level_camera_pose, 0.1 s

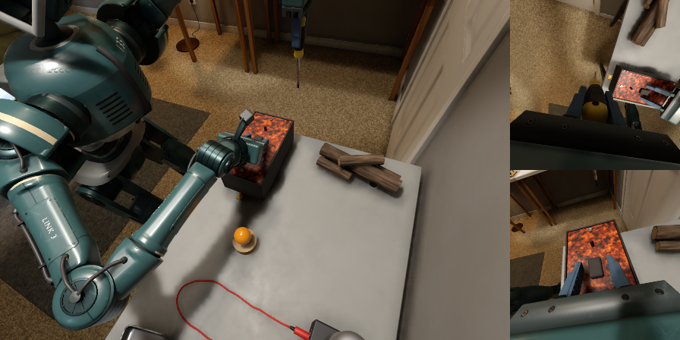R -54 519 450, 34 61 72, 90 1 -43, 43. L 73 346 628, 0 100 0, -42 0 -91, 33. Base. Camera 628, -9 82 56, 99 11 0
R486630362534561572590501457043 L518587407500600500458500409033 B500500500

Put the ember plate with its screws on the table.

R486630362534561572590501457003 L518586407500600500458500409000
